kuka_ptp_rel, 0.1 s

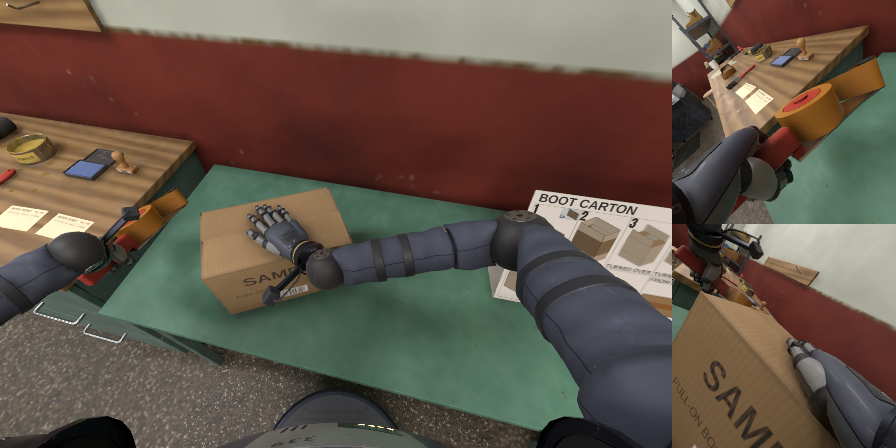R joints 65 14 -104 102 -4 -52 85, 480 144 909, 33 28 -90, 68 59 44, 27, tips 50 106 74, 27 143 97, -1 153 102, -17 145 97, -40 123 85. L joints -1 74 -21 108 28 -67 98, 457 504 883, 12 -7 -99, -52 -85 0, 0, tips 23 -53 112, 21 -43 90, 5 -33 83, -7 -26 77, -18 -27 77. Torso joints 758. Base. Head 0 52. Camera 124 -1 1462, 62 0 -79, 0 -100 0

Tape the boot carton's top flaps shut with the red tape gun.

R: GRIP(24.0)
